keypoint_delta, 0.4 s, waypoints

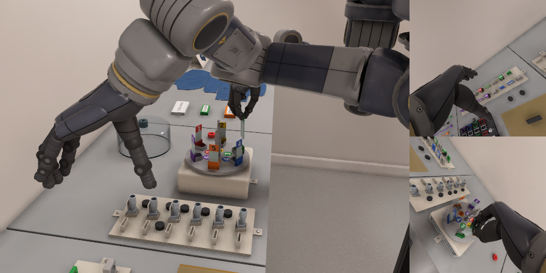R 113 411 975, -6 100 -2, -96 -6 -27, 0, tips 15 39 123, 24 52 125, 6 52 125, -10 42 56, -22 42 51. L -125 252 397, 0 100 0, 98 0 -18, 96, tips 15 12 123, 21 -106 124, 4 -106 125, -13 -107 122, -28 -104 102. Base. Camera 612, 1 44 90, 100 -1 0

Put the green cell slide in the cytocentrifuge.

R502522502500499500500499500t501510497i499495498m500495497r500500500l500500500 L499501500 B500500500
